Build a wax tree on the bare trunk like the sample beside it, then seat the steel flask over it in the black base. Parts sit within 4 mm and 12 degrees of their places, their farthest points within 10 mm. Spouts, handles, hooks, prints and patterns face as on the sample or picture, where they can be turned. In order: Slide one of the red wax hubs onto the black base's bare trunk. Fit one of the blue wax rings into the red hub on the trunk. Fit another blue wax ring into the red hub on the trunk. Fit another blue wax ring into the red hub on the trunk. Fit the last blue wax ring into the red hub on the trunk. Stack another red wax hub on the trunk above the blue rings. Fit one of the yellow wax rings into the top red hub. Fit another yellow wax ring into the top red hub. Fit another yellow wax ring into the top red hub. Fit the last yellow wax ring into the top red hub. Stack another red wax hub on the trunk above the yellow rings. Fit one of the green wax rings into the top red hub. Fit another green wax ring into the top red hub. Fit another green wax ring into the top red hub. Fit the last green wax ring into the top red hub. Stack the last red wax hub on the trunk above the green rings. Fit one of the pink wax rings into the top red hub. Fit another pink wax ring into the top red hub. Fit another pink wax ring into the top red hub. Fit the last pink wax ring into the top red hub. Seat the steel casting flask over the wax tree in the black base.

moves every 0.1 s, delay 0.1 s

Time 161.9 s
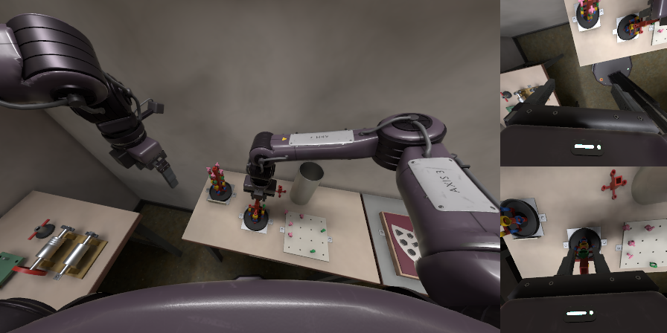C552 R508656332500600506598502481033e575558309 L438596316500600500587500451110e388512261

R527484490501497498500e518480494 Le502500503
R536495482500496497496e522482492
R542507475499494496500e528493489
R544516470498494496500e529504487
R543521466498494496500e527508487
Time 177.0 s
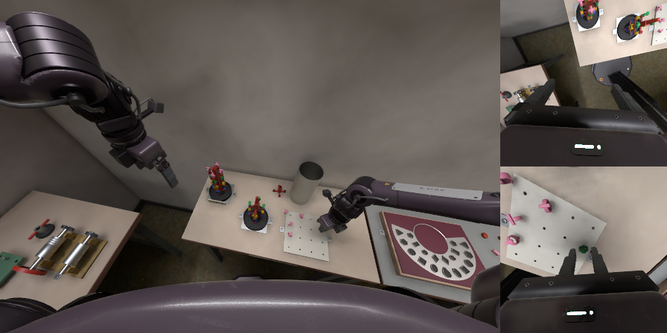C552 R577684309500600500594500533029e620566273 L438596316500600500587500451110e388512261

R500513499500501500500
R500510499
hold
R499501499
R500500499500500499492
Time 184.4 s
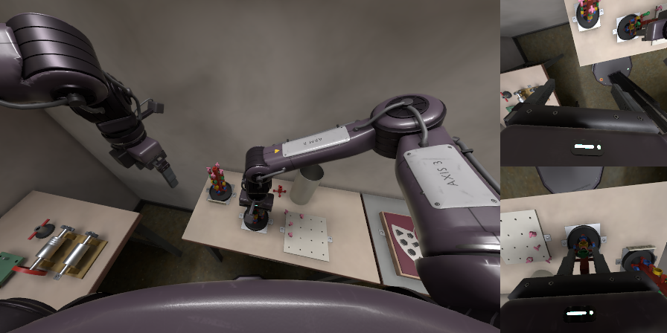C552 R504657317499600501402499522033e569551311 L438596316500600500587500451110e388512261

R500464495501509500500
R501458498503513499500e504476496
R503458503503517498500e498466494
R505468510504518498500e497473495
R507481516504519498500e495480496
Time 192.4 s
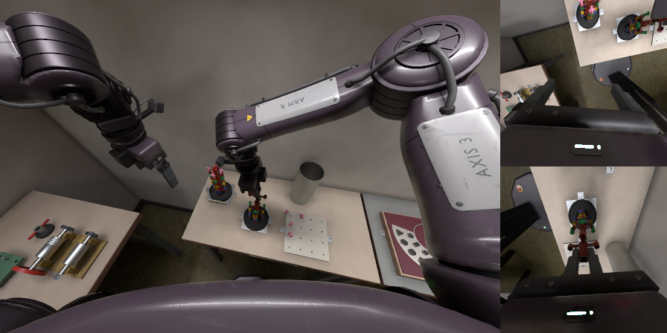C552 R506634324522597495520500598017e552528307 L438596316500600500587500451110e389512261

R501507499
R501507499
R502508499
R501512499
R501517499
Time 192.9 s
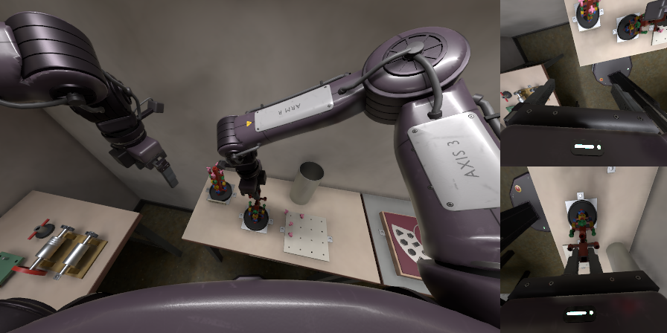C552 R506639324522597495520500598017e551532308 L438596316500600500587500451110e389512261

R501517499
R501515499
R501511499
R501508499
hold
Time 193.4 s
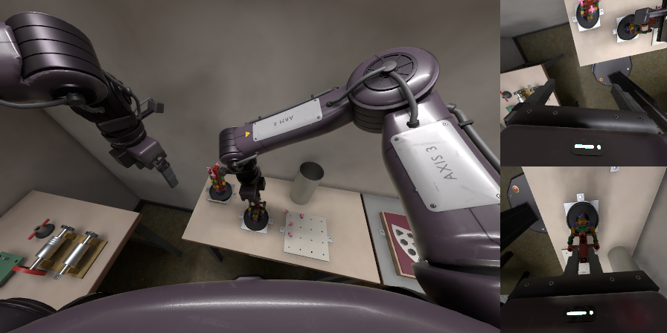C552 R506646324522597495520500598017e549536309 L438596316500600500587500451110e389512261

R501500499
hold
hold
R501499499500500500517
hold
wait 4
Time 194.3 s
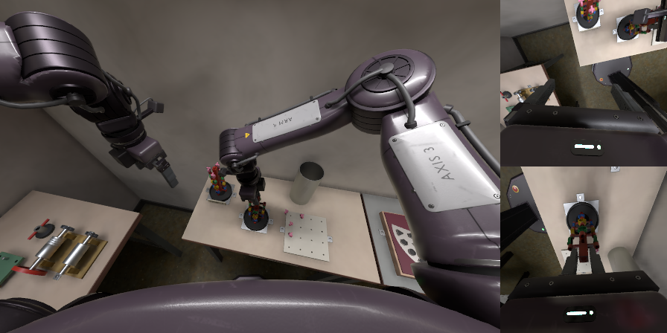C552 R506647324522597495520500598034e549537309 L438596316500600500587500451110e389512261

R502500498
hold
hold
R501499499
hold
R500496499
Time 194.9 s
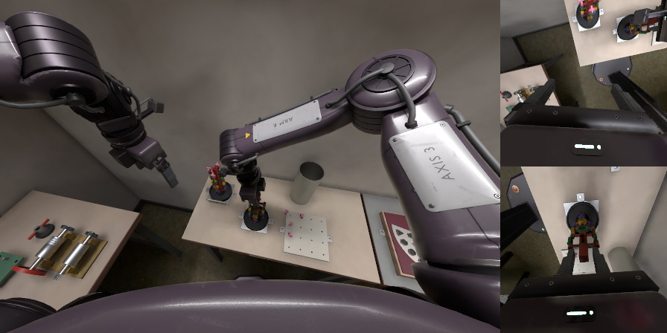C552 R506647324522597495520500598034e549536309 L438596316500600500587500451110e389512261

R499491500500501500500
R500487499500502501500
R504485498500504501500
R515491495500508502500
R529501492501512502500
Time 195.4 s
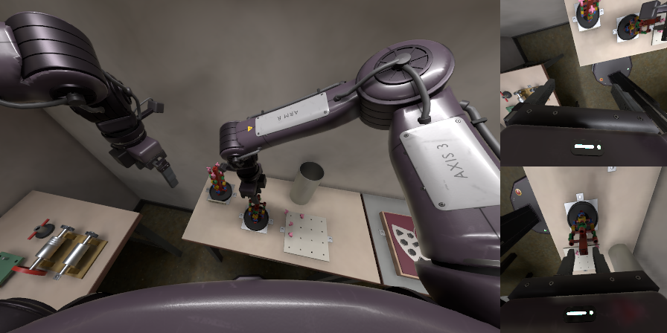C552 R508641324520598494527500596034e555534309 L438596316500600500587500451110e389512261

R538514489501516503495
R541526489501520503500
R540536490502522503500e540520498
R536540491503522504500
R533542491504522505500e540533493
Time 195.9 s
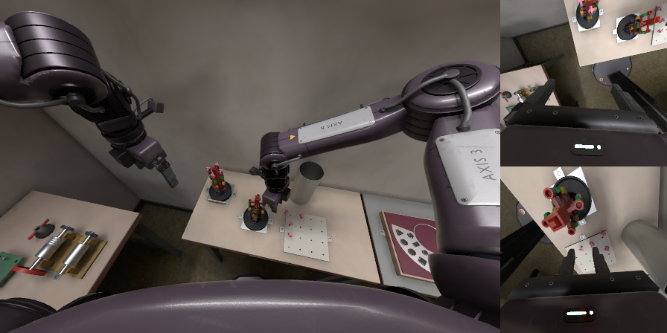C552 R528656319511599491560500580029e577542308 L438596316500600500587500451110e388512261

R532543492505522505500e546544487
R530543493506521505500e547550480 Le503500503
R527540494506519504500e538543478
R520531495505516503500
R510521497503510502500
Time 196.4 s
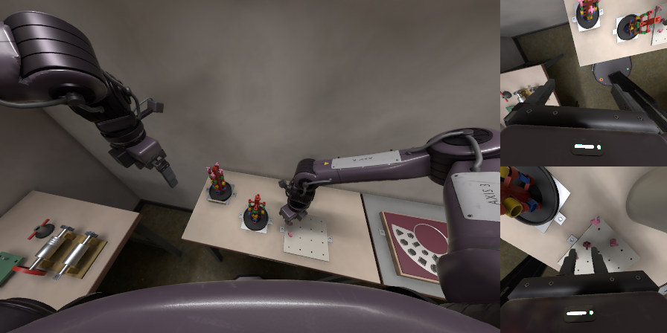C552 R543678316501600498586500552029e598563299 L438595316500600500587500451110e388512261

R503512499502505501500
hold
R500500500
hold
hold
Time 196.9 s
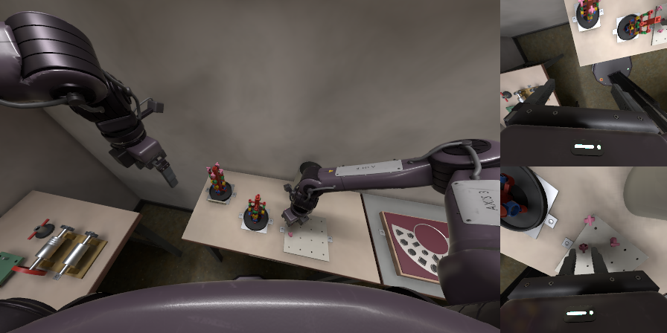C552 R544682316500600500588500548029e599565298 L438596316500600500587500451110e388512261

hold
hold
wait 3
R499499499
hold
hold
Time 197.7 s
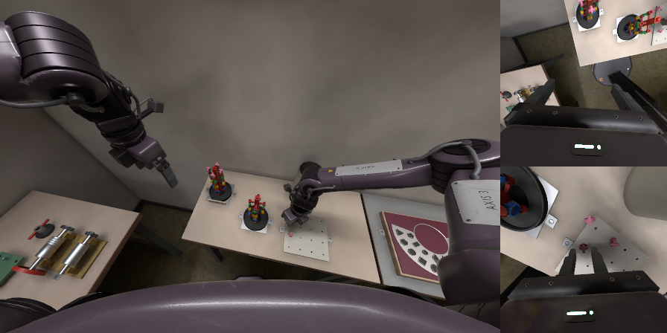C552 R544682316500600500588500548029e599565298 L438596316500600500587500451110e388512261

hold
R500504500500501500500
R499508500500502500500
R499512500
R500515500501501500500
R501514499
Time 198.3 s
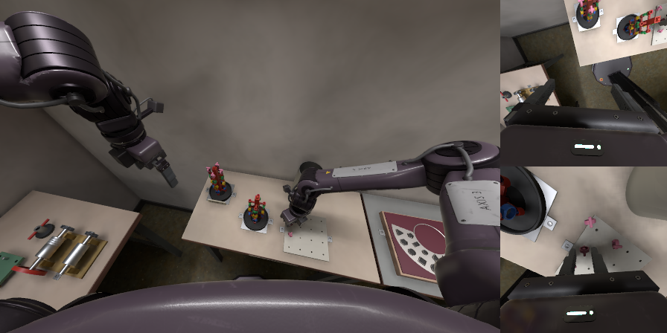C552 R543687316500600500589500546029e597569298 L438596316500600500587500451110e388512261

R500510498
R500505499
R500501499
hold
R500499499500500500492
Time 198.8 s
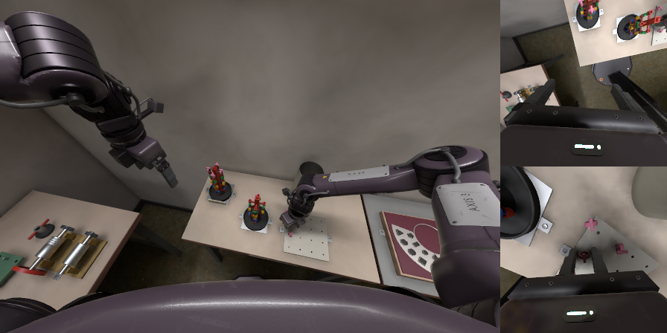C552 R543690316500600500589500546029e596570299 L438596316500600500587500451110e388512261

hold
hold
hold
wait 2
R501493500
R501486500500501501500
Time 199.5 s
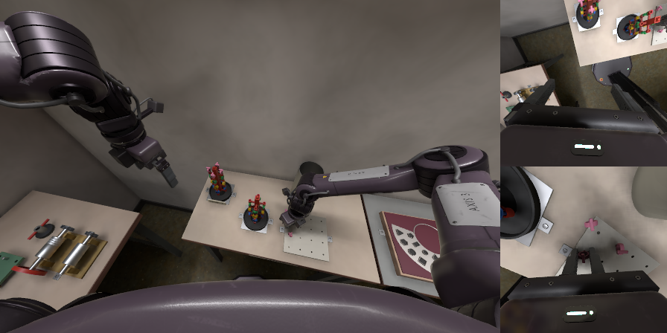C552 R543690316500600500589500546021e597570298 L438596316500600500587500451110e388512261

R500482499500502501500
R499479499500505500500
R496473500500513500500
R492468501500521500500
R489469502499527500500
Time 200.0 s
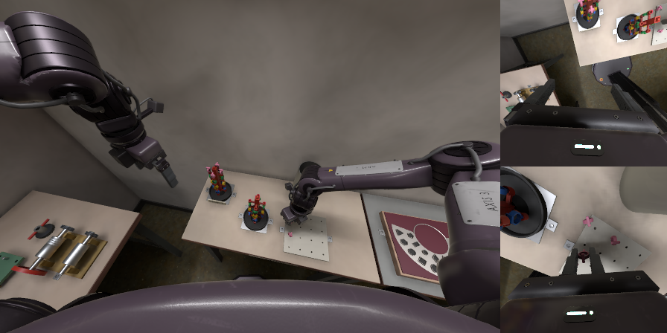C552 R542677317499600500595501532021e600565297 L438596316500600500587500451110e388512261

R487471504498531500500e494492505
R486474505497532499500e492494507
R485476505496533500500e491495507
R485479506496533501500
R485480507496532501500
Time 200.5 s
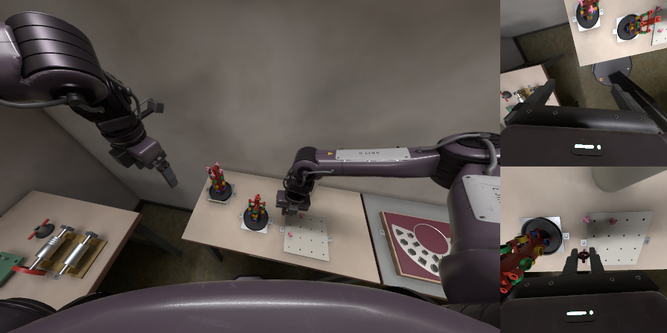C552 R535663319498600496596501474021e598561299 L438596316500600500587500451110e388511261

R485481506496532501500
R485481506497533502500
R484482505498533502500
R484482505499533501500e494497504
R484481504499532501500e491488507
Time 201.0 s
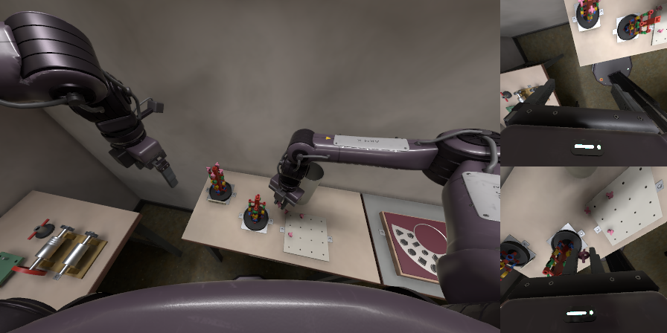C552 R526652323491599493563500422021e595561301 L438596316500600500587500451110e388511261

R484481503500532500500e491486507
R484483500501532498500e486483509 Le502501502
R483485498501532496500e479475511
R485488496500531494500e470473513
R487493495500528493500e468479512
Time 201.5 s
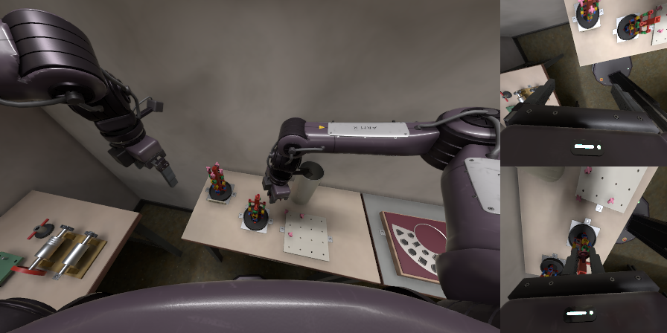C552 R516643324493600499507500400021e586549305 L438595316500600500587500451110e388511261

R491499496500520495500e475485508
R496503497500512497500e484495505
R499502499500506499500e495499502
hold
hold
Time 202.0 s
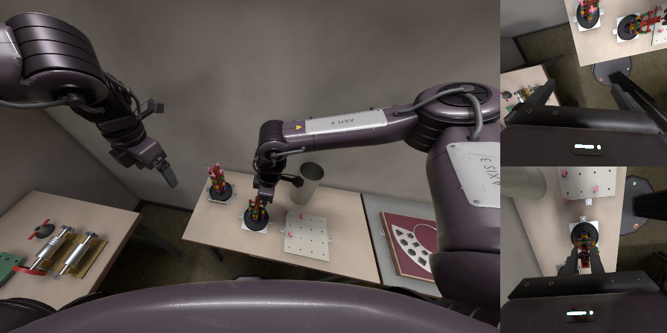C552 R513643323500600500480500402021e579545308 L438596316500600500587500451110e389511261

hold
hold
hold
hold
hold
hold
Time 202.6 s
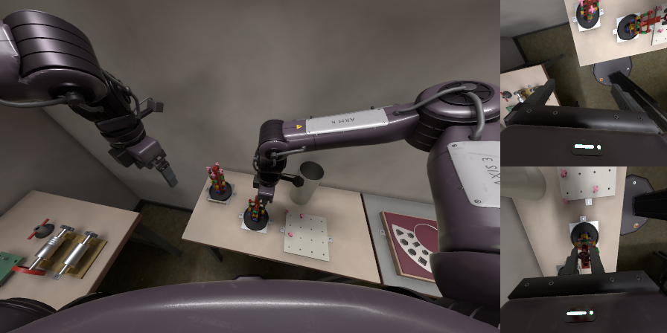C552 R513643323500600500480500402021e579545308 L438595316500600500587500451110e388511261

hold
R501499498
hold
hold
R501500499
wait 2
R501502499501500500500
R501505498501500499500
R501507498501499498500
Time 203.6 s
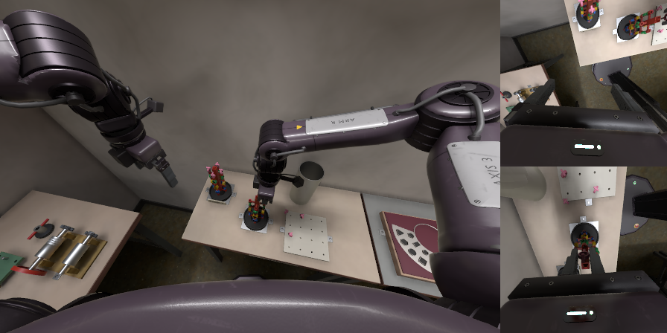C552 R513644323501600501480501402021e579546308 L438595316500600500587500451110e388511261

R501507499502499498500
R501506499
R501505498
R501505498
R501504499
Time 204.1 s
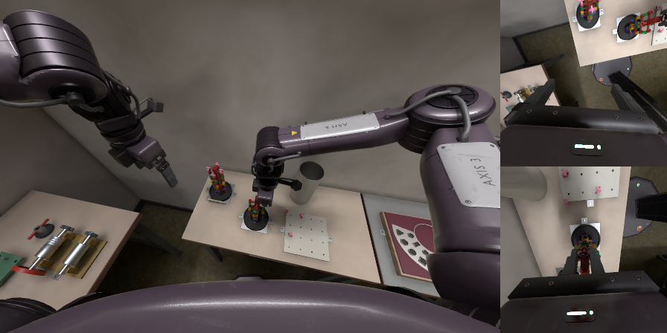C552 R513648323502600502481503402021e577547309 L438595316500600500587500451110e389511261

R501502499
hold
hold
R501500499500500500512
hold
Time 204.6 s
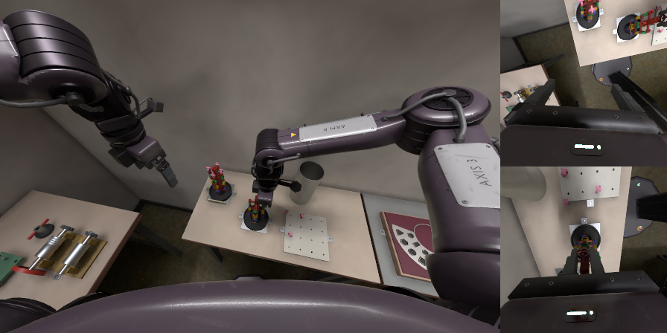C552 R513649323502600502481503402021e577548309 L438595316500600500587500451110e389511261

hold
hold
hold
R501499499
hold
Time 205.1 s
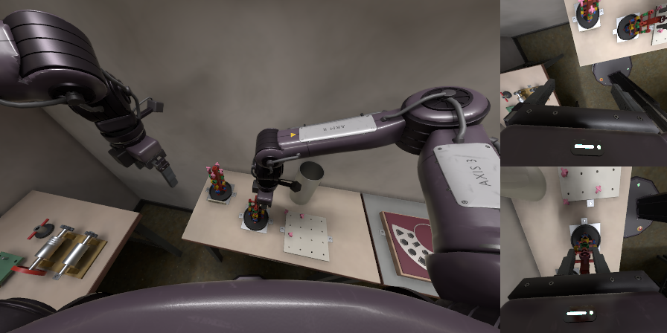C552 R513649323502600502481503402033e577548309 L438595316500600500587500451110e388511261

hold
R503495498
R507493497500499500500
R515498496500496499500
R525507495500493498500
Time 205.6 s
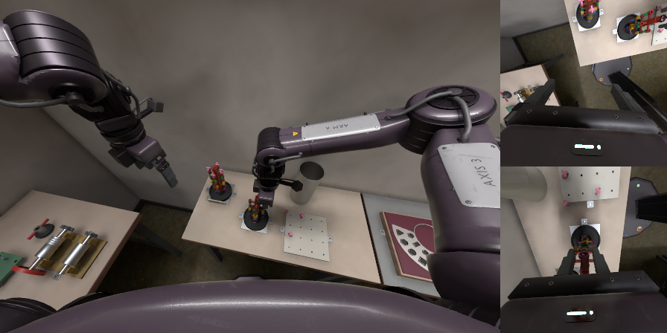C552 R516647322503600502484503401033e580547308 L438595316500600500587500451110e389511261

R534519495499488498500
R540529497499484497496e520507493
R542534500499482497500e515508494
R541535503499482497500e517516493
R541535505500483496500e520524491
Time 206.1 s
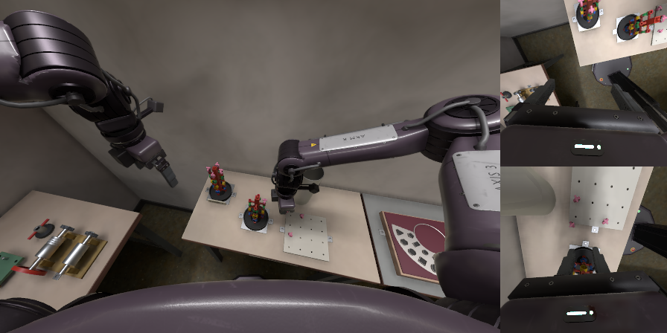C552 R535661322507600502509501400033e590552304 L438596316500600500587500451110e388511261

R542534505501485496500e521527488 Le503499503
R541531504501488495500e515522490
R537528503501491495500e510518492
R525521503502494496500e507518493
R514513501
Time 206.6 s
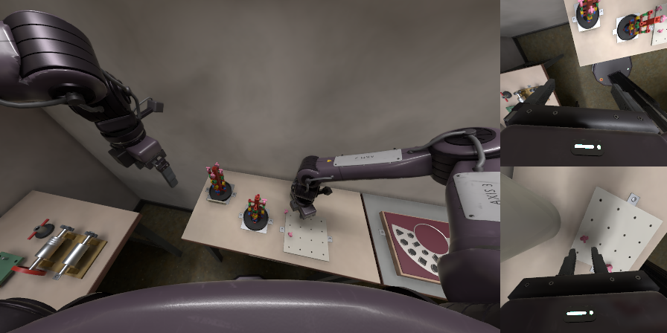C552 R556679324515599505532500405029e598564298 L438596316500600500587500451110e388511261

R505506500
hold
hold
hold
hold
